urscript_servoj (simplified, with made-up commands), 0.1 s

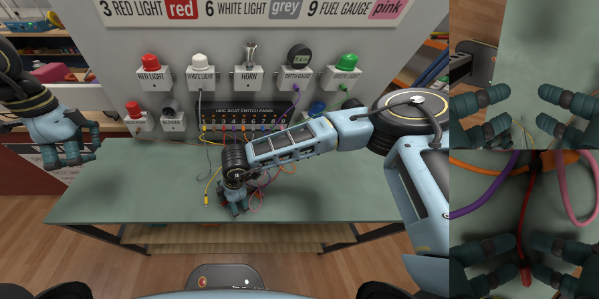R joints 103 20 -116 116 -88 66 68, 348 -25 -5, 0 0 -100, -90 -43 0, 12, tips 19 -15 109, 19 13 109, -19 16 108, -19 -15 108. L joints 122 80 -95 120 -71 110 59, 362 328 221, 0 0 -100, 96 27 0, 25, tips 19 21 109, 19 -21 109, -19 -21 109, -19 21 109. Torso joints 645. Base. Head 0 48. Camera 132 1 503, 67 0 -75, 0 -100 0
right: servoj([1.7993, 0.3417, -2.0233, 2.0260, -1.5346, 1.1435, 1.1863])
right: rq_move(227)
right: set_thumb([0.019, -0.015, 0.109])
right: set_index([0.019, 0.013, 0.109])
right: set_middle([-0.019, 0.016, 0.108])
right: set_ring([-0.019, -0.015, 0.108])
left: servoj([2.1334, 1.3974, -1.6644, 2.0988, -1.2431, 1.9126, 1.0262])
left: rq_move(197)
left: set_thumb([0.019, 0.021, 0.109])
left: set_index([0.019, -0.021, 0.109])
left: set_middle([-0.019, -0.021, 0.109])
left: set_ring([-0.019, 0.021, 0.109])
set_torso([0.645])
set_base([0.000, 0.000, 0.0000])
set_head([-0.0010, 0.8383])

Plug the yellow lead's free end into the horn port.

right: servoj([1.8058, 0.3454, -2.0173, 2.0302, -1.5269, 1.1492, 1.1847])
right: rq_move(194)
right: set_thumb([0.019, -0.021, 0.109])
right: set_index([0.019, 0.022, 0.109])
right: set_middle([-0.019, 0.022, 0.109])
right: set_ring([-0.019, -0.021, 0.109])
left: rq_move(196)
left: set_thumb([0.019, 0.022, 0.109])
set_base([0.000, 0.000, 0.0001])
set_head([-0.0025, 0.8374])
